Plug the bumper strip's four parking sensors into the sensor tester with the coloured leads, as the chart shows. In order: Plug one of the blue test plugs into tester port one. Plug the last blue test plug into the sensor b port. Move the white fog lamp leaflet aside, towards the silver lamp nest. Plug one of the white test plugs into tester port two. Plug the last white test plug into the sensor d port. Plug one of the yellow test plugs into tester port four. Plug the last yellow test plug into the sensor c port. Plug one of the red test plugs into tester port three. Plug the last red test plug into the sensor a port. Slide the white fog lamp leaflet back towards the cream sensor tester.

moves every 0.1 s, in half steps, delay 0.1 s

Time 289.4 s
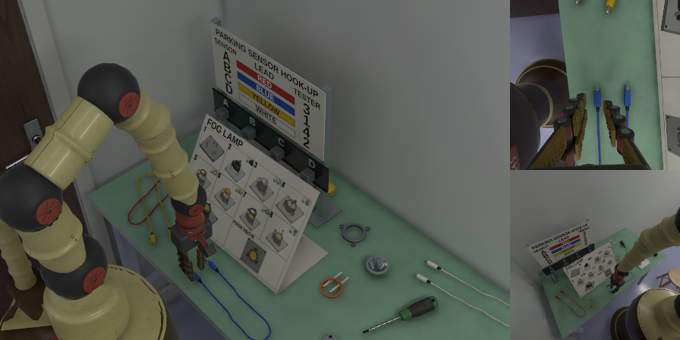C544 R447862536494599509579500561026e427696500

hold
R500498498
R500502496498500500500
R502506496
R504508496
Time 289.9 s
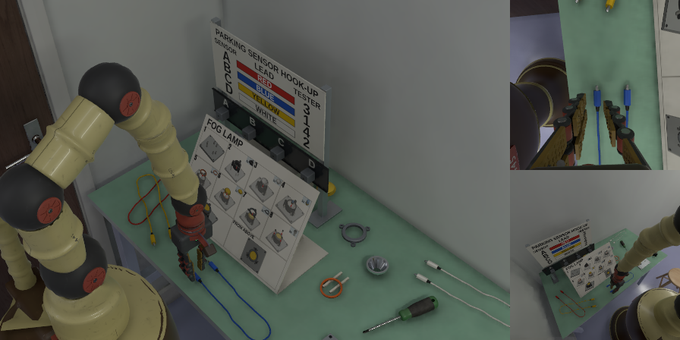C544 R447863536494600508579500561026e428697502

R504508496
R502508494
R502508494500502500500
R502508496
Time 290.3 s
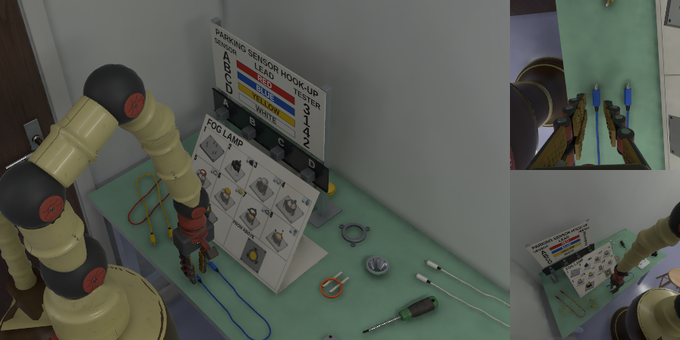C544 R448865535494600508580500560026e429698502

R502510496
R502510496
R500508496
R500508498
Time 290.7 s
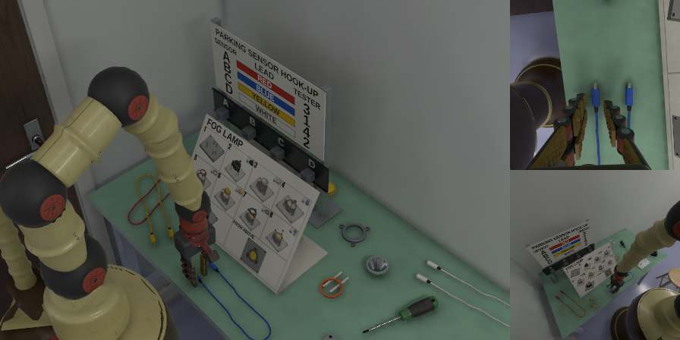C544 R448868535494600507580501560026e430701503

R500508498
R500508498
R500508498
R500508496
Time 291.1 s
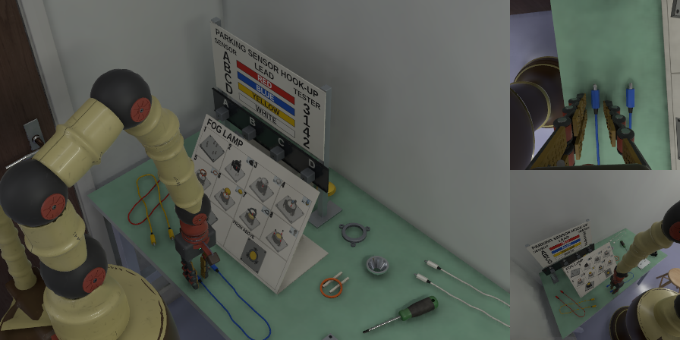C544 R449870535494600508580500560026e431703504

R500508496
R500508498
R500498498
hold
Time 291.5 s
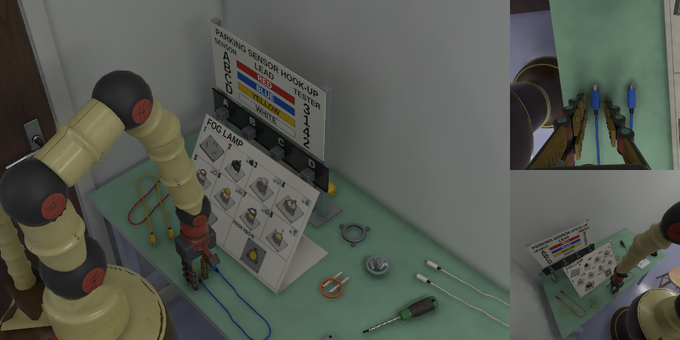C544 R449871535494600507580501560026e432703505

hold
hold
hold
hold
